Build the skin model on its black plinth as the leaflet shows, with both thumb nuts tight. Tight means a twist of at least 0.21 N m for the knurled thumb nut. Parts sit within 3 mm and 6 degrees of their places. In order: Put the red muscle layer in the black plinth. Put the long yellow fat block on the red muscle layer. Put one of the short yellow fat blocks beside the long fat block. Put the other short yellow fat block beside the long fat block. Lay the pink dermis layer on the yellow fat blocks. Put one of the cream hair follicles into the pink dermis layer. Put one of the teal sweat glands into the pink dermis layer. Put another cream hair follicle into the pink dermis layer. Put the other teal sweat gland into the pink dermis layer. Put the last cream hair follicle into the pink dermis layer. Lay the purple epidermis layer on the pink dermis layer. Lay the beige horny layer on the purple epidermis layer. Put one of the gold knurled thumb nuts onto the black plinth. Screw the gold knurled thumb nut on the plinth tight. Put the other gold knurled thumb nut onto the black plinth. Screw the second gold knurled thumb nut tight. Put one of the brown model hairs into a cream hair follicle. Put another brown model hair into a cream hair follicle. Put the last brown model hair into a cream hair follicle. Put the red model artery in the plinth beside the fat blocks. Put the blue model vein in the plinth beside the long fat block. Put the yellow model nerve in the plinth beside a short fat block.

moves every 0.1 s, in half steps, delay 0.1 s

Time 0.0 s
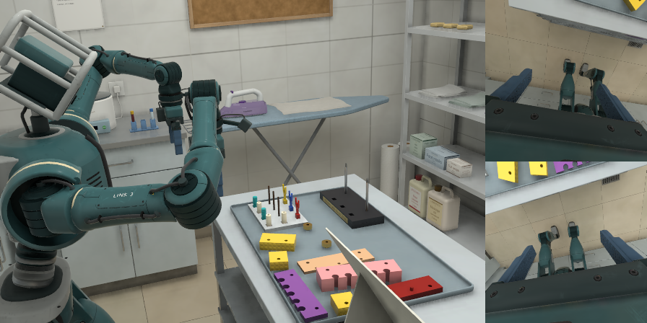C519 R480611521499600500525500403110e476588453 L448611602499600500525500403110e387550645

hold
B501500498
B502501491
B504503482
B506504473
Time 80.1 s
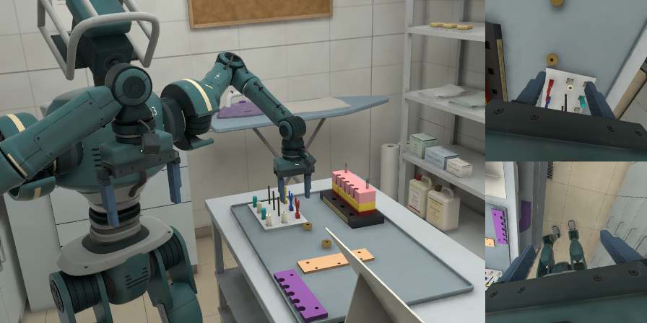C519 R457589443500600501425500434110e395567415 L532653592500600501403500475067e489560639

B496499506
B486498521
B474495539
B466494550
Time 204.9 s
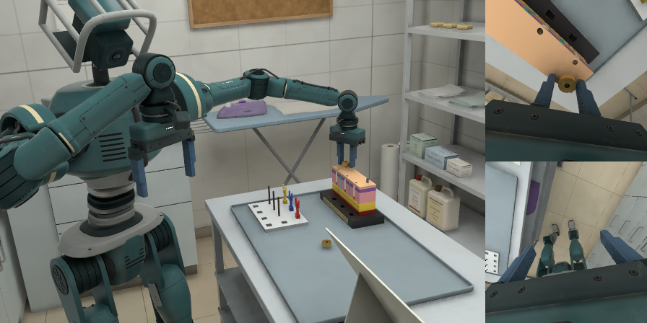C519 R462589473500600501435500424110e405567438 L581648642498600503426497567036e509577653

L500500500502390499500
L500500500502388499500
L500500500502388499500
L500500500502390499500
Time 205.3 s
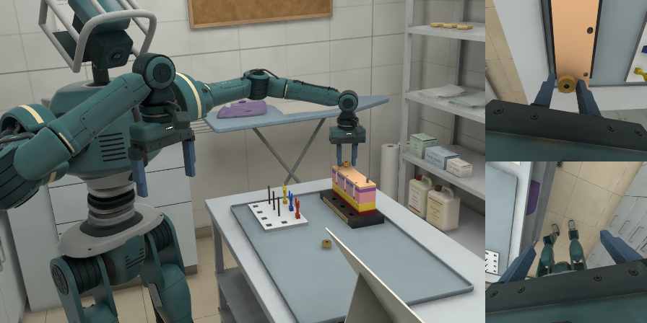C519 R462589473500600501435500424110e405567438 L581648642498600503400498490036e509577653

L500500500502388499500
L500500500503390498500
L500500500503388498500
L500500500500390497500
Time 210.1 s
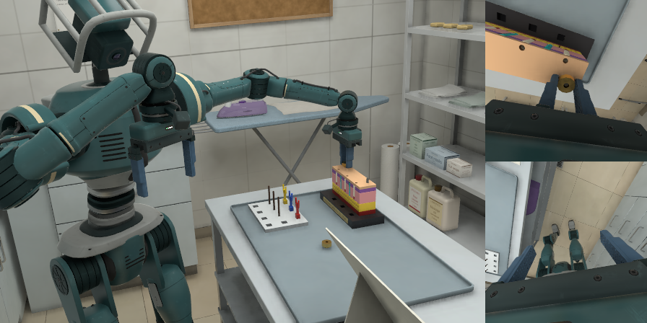C519 R462589473500600501435500424110e405567438 L581648642498600503470497595027e509576653

hold
hold
L500498497500486500509
L500500497500468500500
L500500497502436499500
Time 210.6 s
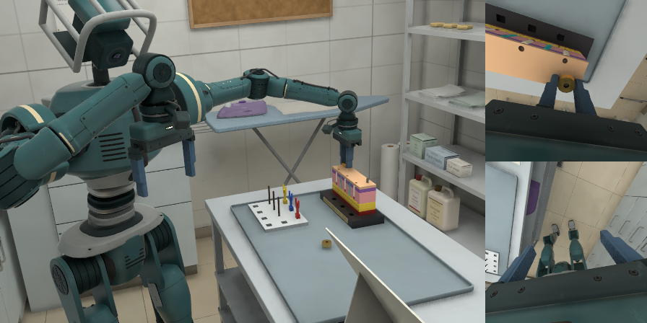C519 R462589473500600501435500424110e405567438 L581648642498600502468497595027e509576653

L498500501502406499500
L500500503502390499500
L501500502502388499500
L500500500502390499500
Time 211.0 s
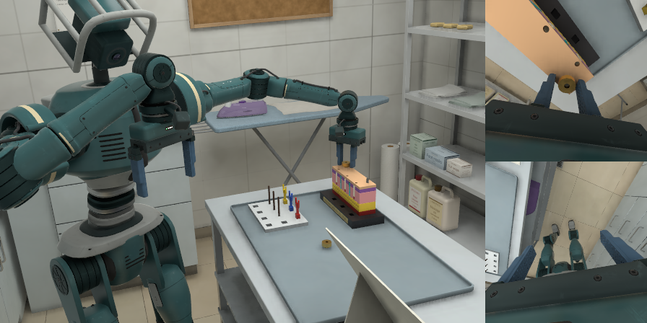C519 R462589473500600501435500424110e405567438 L581648642498600502418497558036e509577653

L500500500503390498500
L500500500503388498500
L500500500500388497500
L498500501500390497500
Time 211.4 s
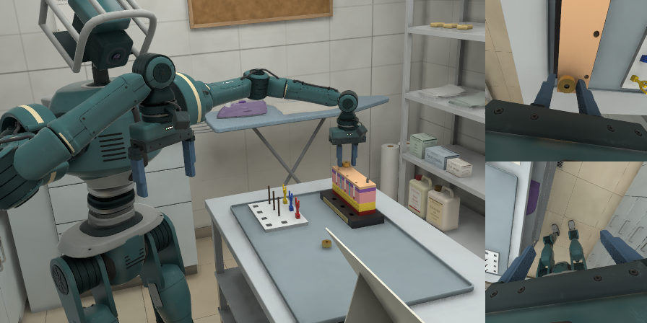C519 R462589473500600501435500424110e405567438 L581648642498600503401499489036e509577653

L498500501502388499500
L500500500502388499500
L502500499502390499500
L500500500502388499500
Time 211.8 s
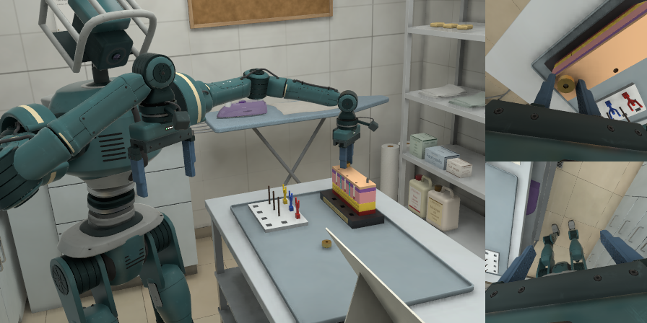C519 R462589473500600501435500424110e405567438 L581648642498600503450501413036e509576653

L500500500500388497500
L500500500502388496500
L500500500503390498500
L500500500502390499500
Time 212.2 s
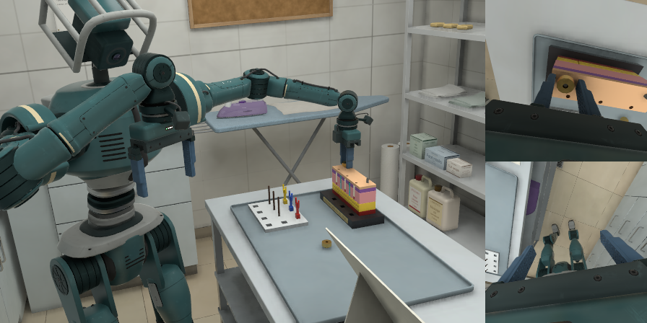C519 R462589473500600501435500424110e405567438 L581648642498600503531503405036e509576653

L500500500500390497500
L500500500500390497500
L500500500502388499500
L499500498502390499500
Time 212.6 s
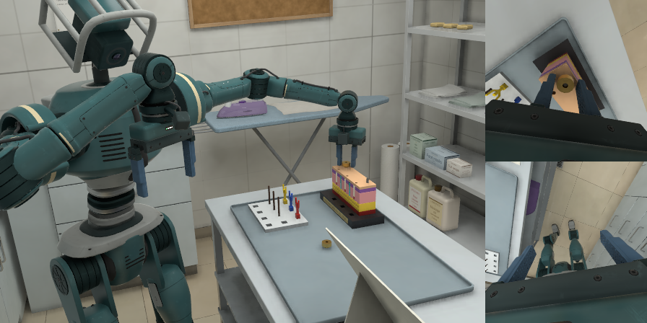C519 R462589473500600501435500424110e405567438 L581648642498600503591503459036e509576653

L500500500502390496500
L500500500502388496500
L500500500502394499500
L500500500500422500500
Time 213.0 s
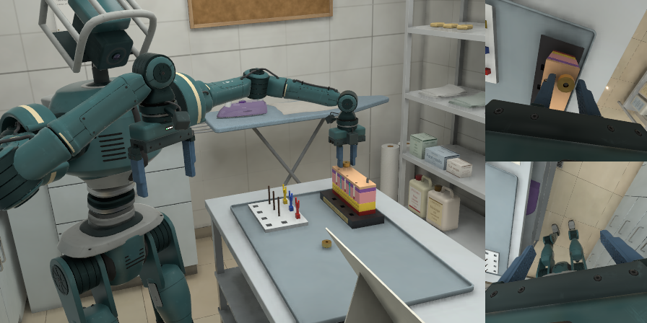C519 R462589473500600501435500424110e405567438 L581648642499600503592500540036e509576653

L500500500500458500488
L500500500500492500500
L500500500500522500500
L500500500500560500500
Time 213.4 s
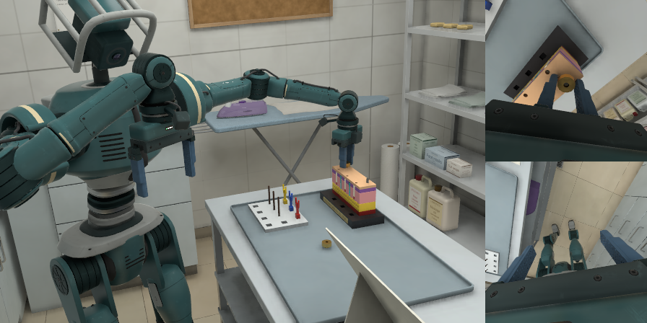C519 R462589473500600501435500424110e405567438 L581648642498600503570500571030e510577653

L500500500498592501500
L500500500498606501496
L500500500498606501500
L500500500500606503500
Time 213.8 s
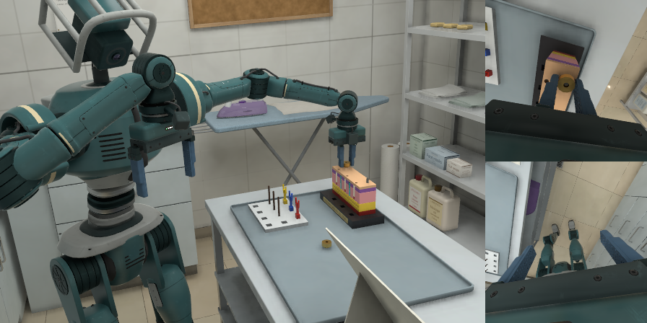C519 R462589473500600501435500424110e405567438 L581648642498600503596501528027e509576653

L501500502498608504500
L503500500498606504500
L503500500498608501500
L503500500498608501500
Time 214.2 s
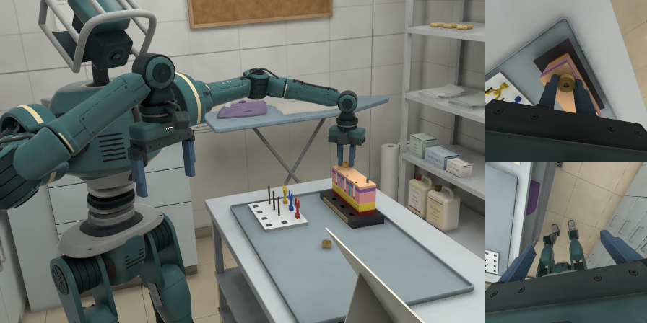C519 R462589473500600501435500424110e405567438 L580648642498600502581503442027e509576653

L503500500498608501500
L503500500498608501500
L503500500498608501500
L503500498498608501500
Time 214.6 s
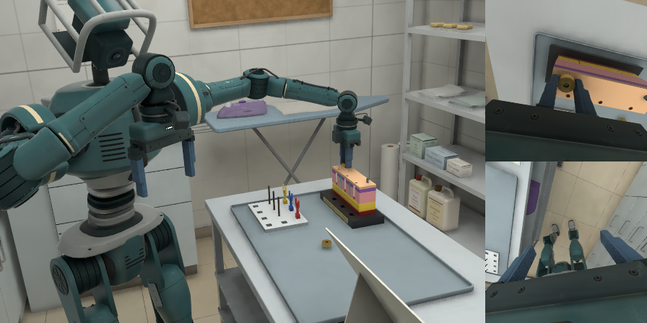C519 R462589473500600501435500424110e405567438 L580648642498600502514503401027e509576653

L503500498498608501500
L503500498498608501500
L503500498498606501500
L503500498497606502500
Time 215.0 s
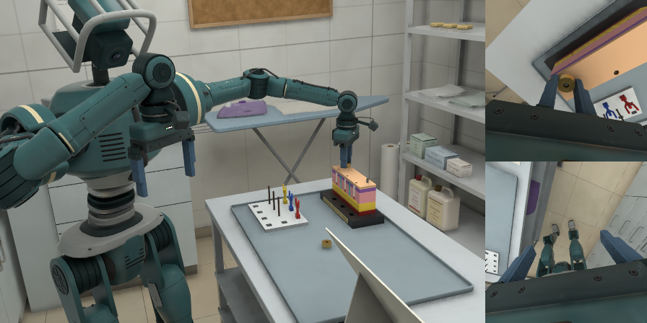C519 R462589473500600501435500424110e405567438 L580648643498600503446501416027e509576653

L503500498497602502490
L502500496498580501500
L502500496498556501500
L500500497498544501500
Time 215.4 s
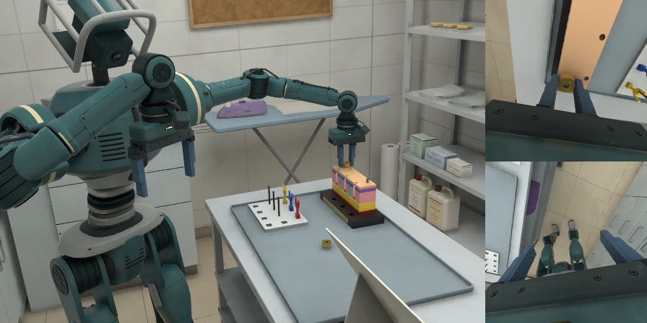C519 R462589473500600501435500424110e405567438 L581648643498600503402499481026e509576653

L500500497498542501500
L500500497498542501500
L500500497498542501500
L500500497498542504500
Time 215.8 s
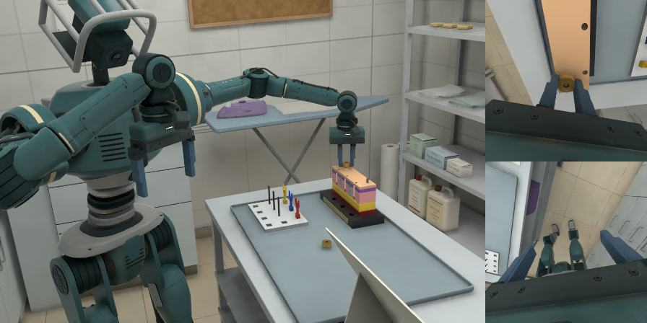C519 R462589473500600501435500424110e405567438 L581648643499600503401499514026e509576653

L500500497498540504500
L500500497498530501500
L500500497500520500500
L500500500500496500500
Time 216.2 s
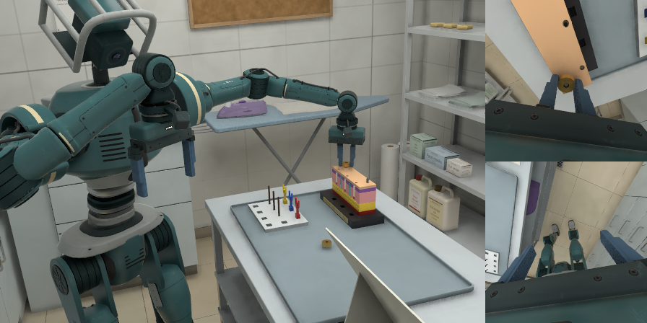C519 R462589473500600501435500424110e405567438 L581648643499600503408498540026e509576653

L500500500500490500500
hold
hold
hold
L500500500500512500500
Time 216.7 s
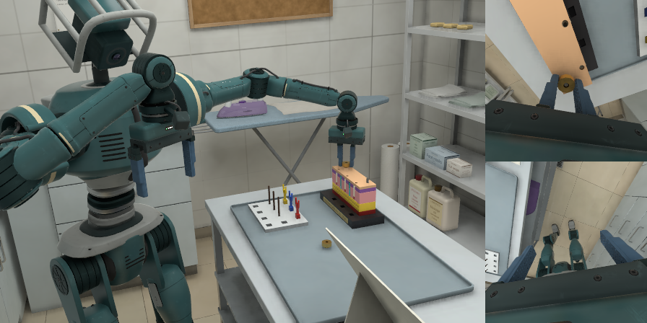C519 R462589473500600501435500424110e405567438 L581648643499600502408498539026e509576653

L500500500500524500500
L500500500501530502500
L500500500501530502500
L500500500500520500500
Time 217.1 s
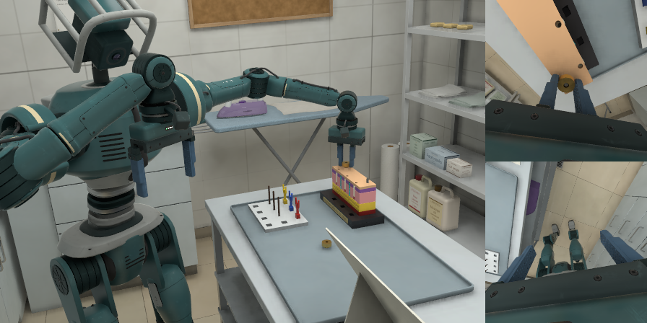C519 R462589473500600501435500424110e405567438 L581648643499600503413498549026e509576653

hold
hold
L500500500500514503500
L500500500500526503500
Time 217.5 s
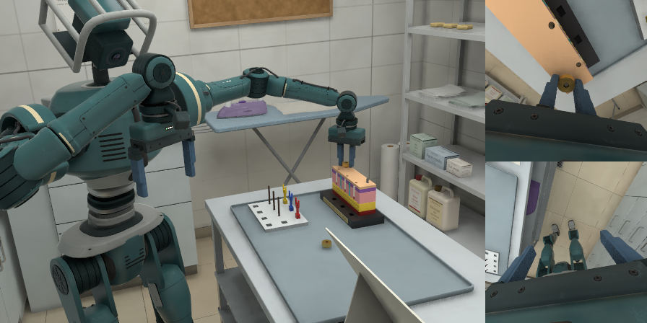C519 R462589473500600501435500424110e405567438 L581648643499600503418498558026e509575653

L500500500501532502500
L500500500501530502500
L500500500500520500500
hold
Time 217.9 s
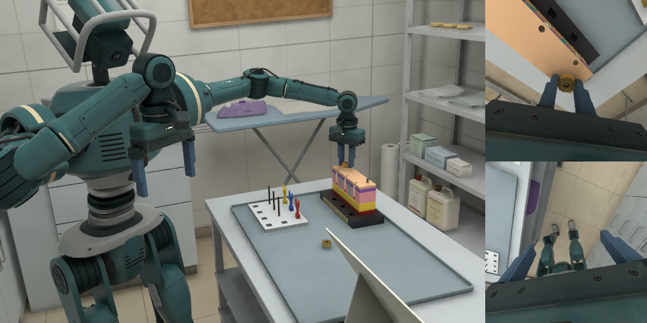C519 R462589473500600501435500424110e405567438 L581648643499600503430497572027e509576653

hold
L499500498501502502514
hold
hold
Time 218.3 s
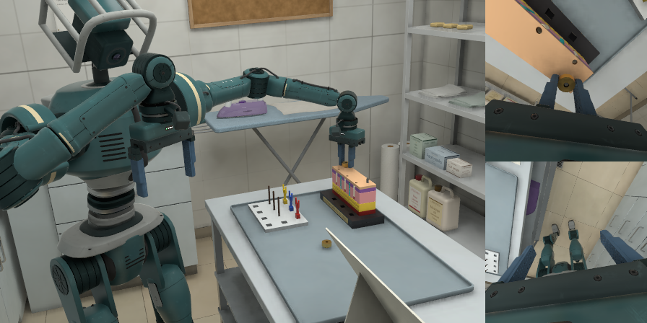C519 R462589473500600501435500424110e405567438 L581648643499600503433497574030e509576653

hold
L500496500
L499478498
L496460491500498500500
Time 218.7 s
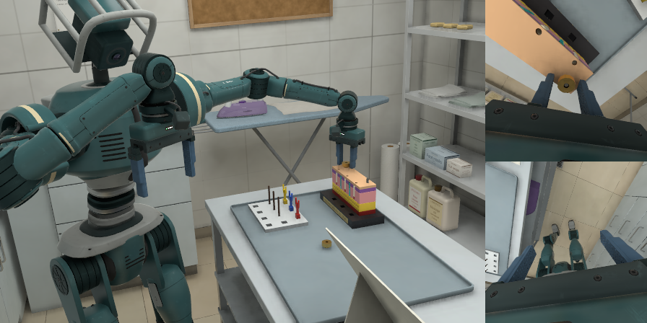C519 R462589473500600501435500424110e405567438 L581648642499600503433497575041e509576653

L488456469500482500500
L479466446498462501506
L472484426498444501500
L470504416500432500500
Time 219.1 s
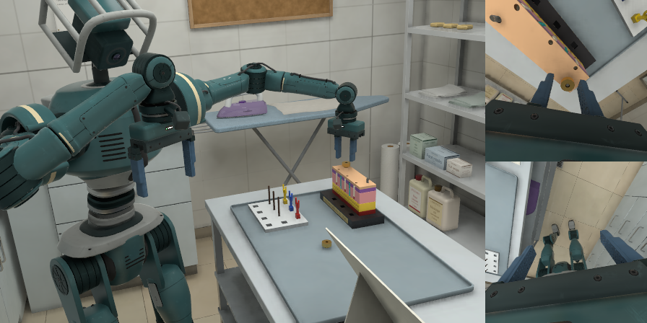C519 R462589473500600501435500424110e405567438 L579641638499600503427497568041e508572654

L467514413500426500500
L466516411497424500500
L466516411497422500500
L467522413500424500500
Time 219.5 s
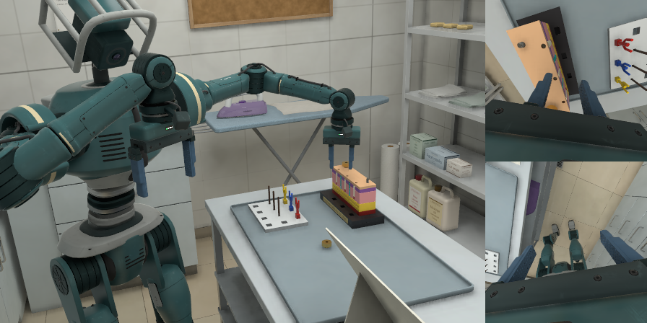C519 R462589473500600501435500424110e405567438 L571642617498600501401498516047e508573654

L466534411500426500500
L464544405500426500500
L464554405498426501500
L466564404500424500500
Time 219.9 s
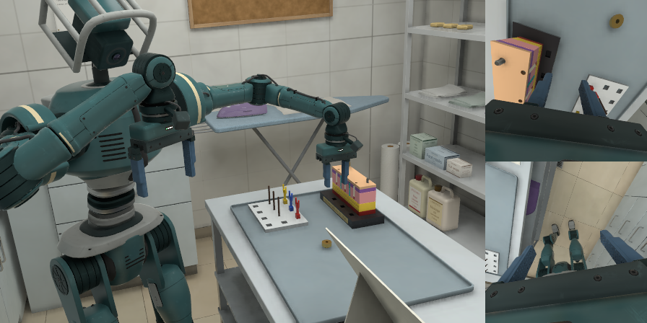C519 R462589473500600501435500424110e405567438 L564648598499600501408499462047e512583650

L466566407500424500500
L467564408499426498500
L469556422500434500500
L474548433500444500500
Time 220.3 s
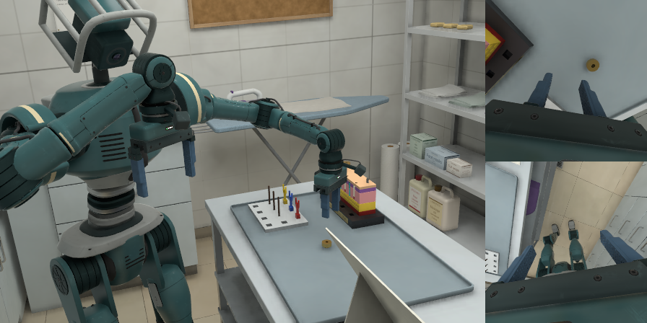C519 R462589473500600501435500424110e405567438 L557661579499600500437499422047e515601640

L481536450500460500500
L487524468500474500500
L494512485500486500500
hold
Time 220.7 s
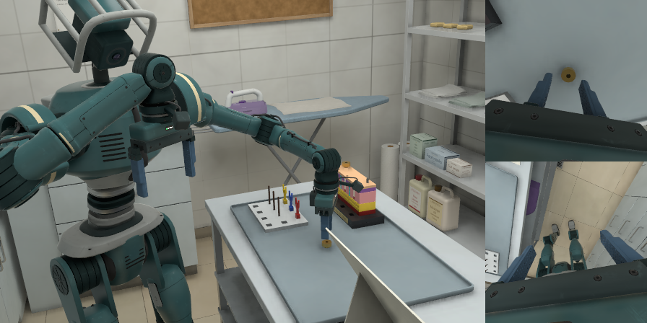C519 R462589473500600501435500424110e405567438 L552670566499600500471500404047e516610631

hold
Le502492503
Le511476505
L500498500e516464506
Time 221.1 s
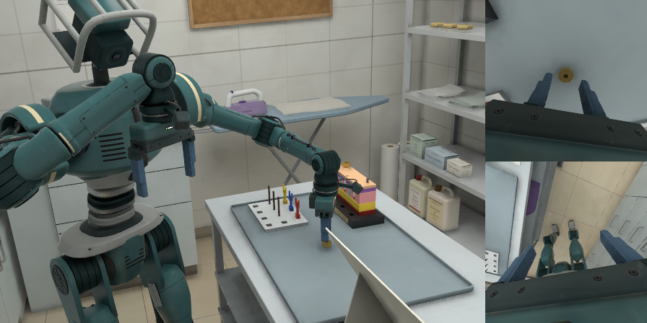C519 R462589473500600501435500424110e405567438 L551671565499600500473499404047e516610631

Le515462504
Le514462502
Le514464500
Le514466500
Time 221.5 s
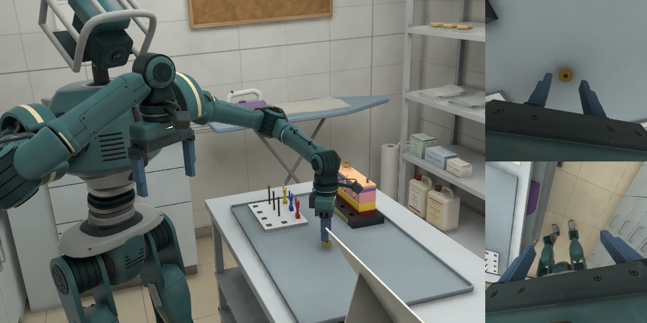C519 R462589473500600501435500424110e405567438 L551671565499600500473499404047e520602632

Le512468499
Le510468497
Le511470495
L503500500e511468495
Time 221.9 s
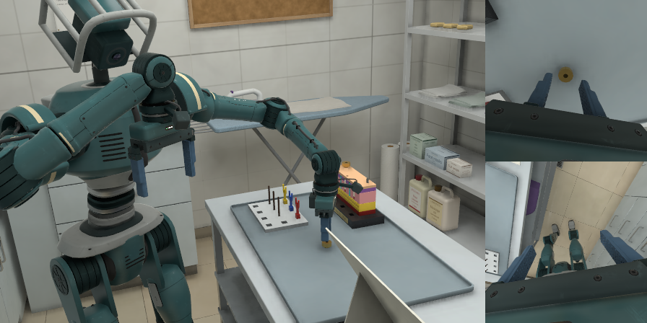C519 R462589473500600501435500424110e405567438 L551671565499600500473499404047e522595631

L502500499499500498500e508474497
Le508474494
Le510470490
Le509472491
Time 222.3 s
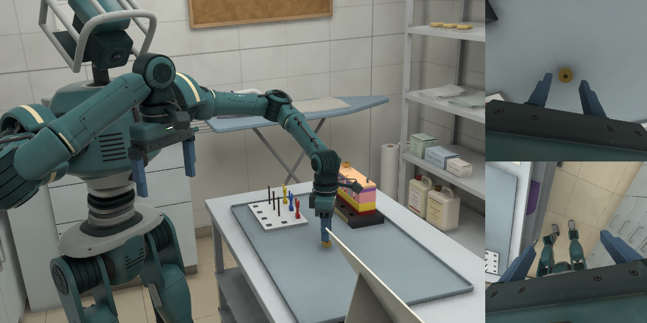C519 R462589473500600501435500424110e405567438 L551671565500600499473499404047e524589630

L500498500e507474493
Le507474490
Le510470486
hold
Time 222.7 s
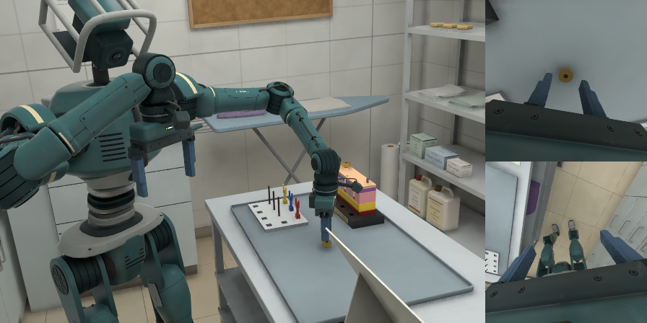C519 R462589473500600501435500424110e405567438 L551671565500600499473499404047e526583628

hold
hold
hold
hold
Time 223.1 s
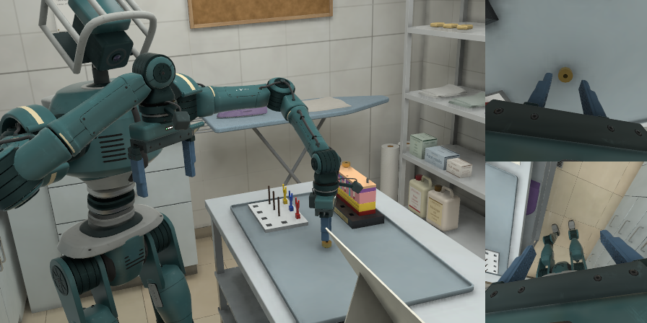C519 R462589473500600501435500424110e405567438 L551671565500600499473499404047e527581627

L501518502503498500500
L501536502
L500540500
L502532499
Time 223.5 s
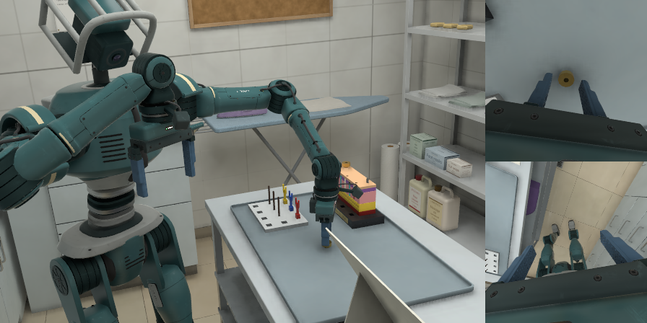C519 R462589473500600501435500424110e405567438 L551676565499600501474500404047e527582625

L500518500e503502490
Le503496493
L500500500
L500500500500500500473
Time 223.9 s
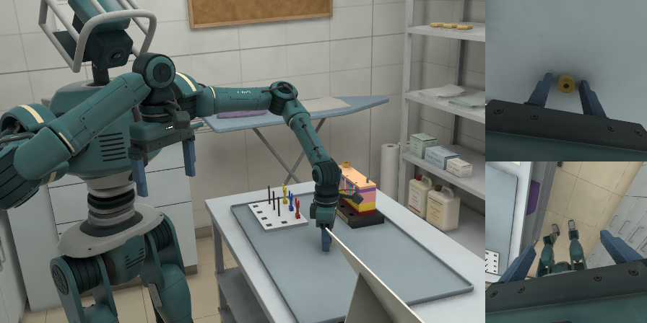C519 R462589473500600501435500424110e405567438 L551679565499600501474500404047e528583623

hold
L500500500
hold
hold
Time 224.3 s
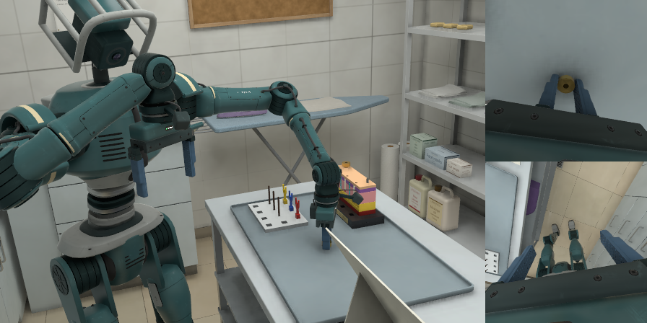C519 R462589473500600501435500424110e405567438 L551679565499600501474500404027e528583623

hold
L500500500500500500492
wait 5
L501480502
L505458507500496500500
L513446515500478500500
L521442527500456500500
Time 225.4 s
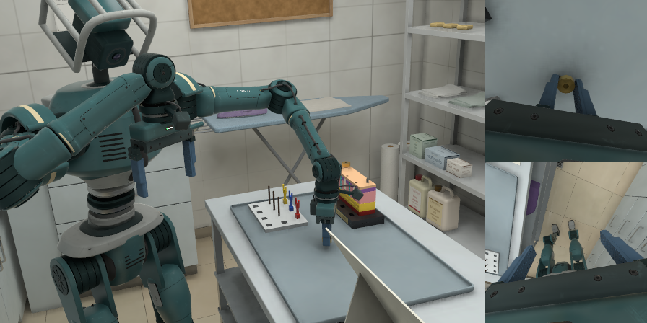C519 R462589473500600501435500424110e405567438 L552676566499600501474500403026e527581625

L528446536500440500500
L532450541500430500500
L536452543500426500500
L537452545500426500500
